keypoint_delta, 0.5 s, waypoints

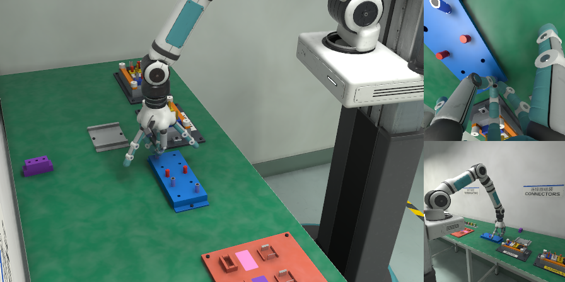R -126 831 1264, 0 100 0, -48 0 88, 4, tips 0 -10 145, 104 -34 136, 7 9 146, -6 7 146, -105 -34 136. Base. Camera 884, 2 53 85, 100 -3 0

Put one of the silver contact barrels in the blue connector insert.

R502442529507499488494499511t500527478i488504507m483478480r517479480l509503506
